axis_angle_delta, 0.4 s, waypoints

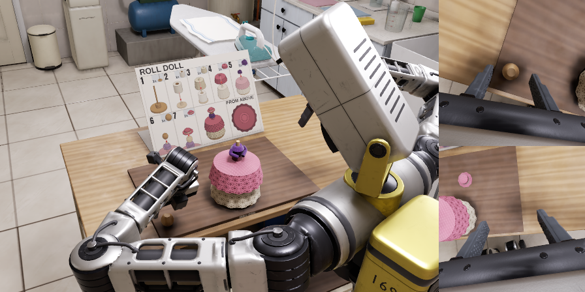R 373 -267 232, 42 -6 -91, -14 -99 1, 82. L 465 168 72, 39 -5 -92, -12 -99 0, 62. Camera -234 597 800, 64 -54 -55, -64 -77 2

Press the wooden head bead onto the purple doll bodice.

right position: 0.0 0.0 0.0
left position: 0.7 -0.2 -3.6; rotation: -0.71 -0.34 -0.62 0.1
